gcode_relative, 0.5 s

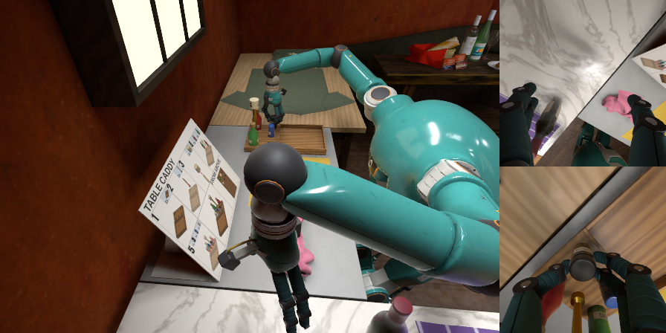R 470 -455 66, -2 2 -100, -72 69 2, 23, tips 0 -22 145, 12 22 146, -12 13 146. L 498 468 267, 0 -1 -100, 47 -88 1, 126, tips 0 75 145, 12 -74 147, -12 -74 147. Base. Camera 510 730 711, 5 -79 -61, -100 -3 -4

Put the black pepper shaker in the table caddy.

T1 G91 G1 X0.4 Y2.3 Z-0.8 A0.0 B0.0 C0.0 S8.1
